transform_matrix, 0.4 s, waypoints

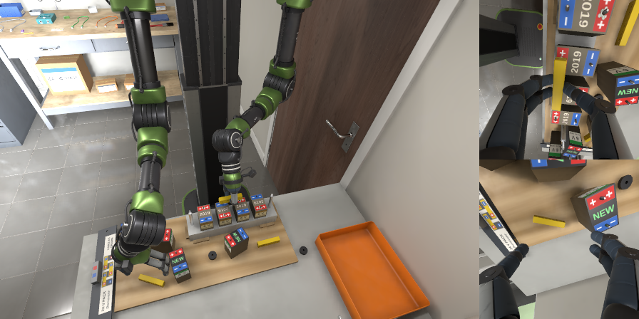R 543 -326 145, 7 9 -99, 20 97 11, 96, tips 0 -57 145, 12 56 147, -12 56 147. L 359 -26 150, -5 0 -100, 100 0 -5, 9, tips 0 12 144, 12 -14 146, -12 -14 147. Base. Camera 852 -163 901, -65 21 -73, 27 96 4
right matrix: -0.978 0.200 0.067 0.543 0.205 0.974 0.094 -0.326 -0.046 0.106 -0.993 0.145; gripper: 0.096; thumb: 0.000 -0.057 0.145; index: 0.012 0.056 0.147; middle: -0.012 0.056 0.147
left matrix: 0.001 0.999 -0.045 0.359 1.000 -0.001 0.000 -0.026 0.000 -0.045 -0.999 0.150; gripper: 0.009; thumb: 0.000 0.012 0.144; index: 0.012 -0.014 0.146; middle: -0.012 -0.014 0.147
base: 0.000 0.000 0.000

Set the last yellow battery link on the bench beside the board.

right matrix: -0.421 0.882 0.213 0.554 0.906 0.421 0.046 -0.314 -0.049 0.212 -0.976 0.154
left matrix: -0.028 0.999 -0.046 0.361 1.000 0.028 0.000 0.012 0.001 -0.046 -0.999 0.191; gripper: 0.000; thumb: 0.000 -0.025 0.118; index: 0.012 0.016 0.129; middle: -0.012 0.020 0.128
